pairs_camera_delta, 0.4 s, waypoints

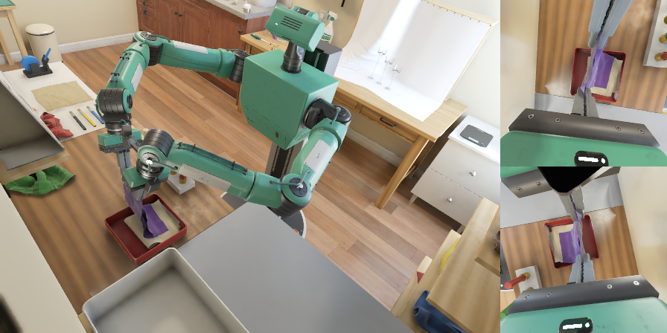R -374 15 924, 0 94 34, -71 24 -66, 2. L -317 82 884, -43 61 67, 69 -25 67, 2. Base. Camera 1727, 14 -73 -67

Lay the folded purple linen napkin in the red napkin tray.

R: position x=-54 y=+82 z=+18 rotation rx=-1.3 ry=-3.4 rz=-0.9 grip=-2 | L: position x=-48 y=+79 z=+23 rotation rx=-1.1 ry=-3.3 rz=-0.4 grip=-2 | base forward=+0 left=+0 turn_left=+0.0
